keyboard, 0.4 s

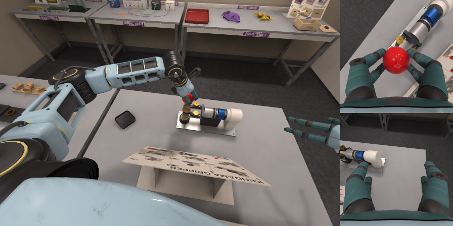R 466 373 219, 1 64 77, 100 0 -1, 112, tips 19 -66 131, 19 66 131, -19 66 131, -19 -66 131. L 85 450 420, 34 91 23, 51 3 -86, 41, tips 19 28 130, 19 -29 131, -19 -30 131, -19 30 131. Base. Camera 1481, 0 81 59, 100 0 0

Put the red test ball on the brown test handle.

L> a1 f3 x14 index 1 0 0 middle 1 0 0 ring 1 0 0
